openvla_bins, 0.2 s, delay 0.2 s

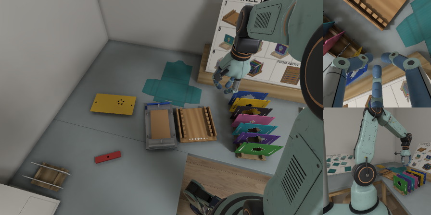R 234 -75 654, 0 55 83, -19 -82 54, 18, tips 0 -17 146, 15 8 146, -15 9 147. Base. Camera 638, 0 -56 -83

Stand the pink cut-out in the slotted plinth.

128 128 128 128 128 128 32 128 128 128 128 128 128 128 128 128 118 145 109
